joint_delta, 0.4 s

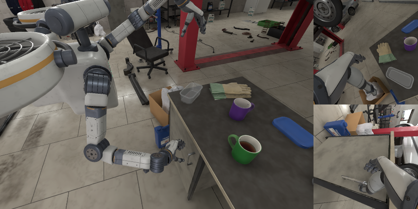R joints -21 20 33 99 80 -67 -133, 358 -338 230, 69 -14 -70, 20 98 -1, 50, tips 15 15 124, 21 79 125, 4 79 125, -12 80 122, -27 82 109. L joints 116 8 -71 54 71 -97 44, 549 23 705, 0 0 -100, -100 0 0, 96, tips 15 12 123, 21 -106 124, 4 -106 125, -13 -107 122, -28 -104 102. Torso joints 454. Camera 165 -668 922, 17 72 -67, 96 -28 -5

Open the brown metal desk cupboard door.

R540508480433499510468486t500507500i500491500m500491500r500491500l500490500 L500500500500500500500485t500491501i500509501m500508500r500514500l500509505
